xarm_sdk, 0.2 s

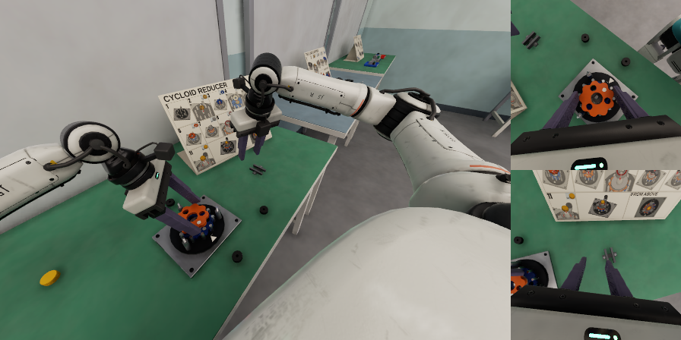R 515 -301 128, 30 -2 -95, -8 -100 0, 47. L 435 -70 80, -14 -36 -92, -92 38 0, 85. Base. Camera 137 -49 464, 60 -44 -67, -59 -81 0
right.set_servo_cartesian([515.5, -301.3, 128.4, -179.9, -17.5, -4.7])
right.set_gripper_position(310)
left.set_servo_cartesian([434.6, -69.8, 79.8, -179.8, -22.8, -112.5])
left.set_gripper_position(562)
base.move(0.0, 0.0, 0.0)

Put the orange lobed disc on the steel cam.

right.set_servo_cartesian([515.7, -301.2, 128.7, -179.9, -17.5, -4.7])
left.set_servo_cartesian([434.6, -69.8, 76.8, -179.8, -22.9, -112.3])
left.set_gripper_position(488)
base.move(-0.2, 0.0, 0.0)
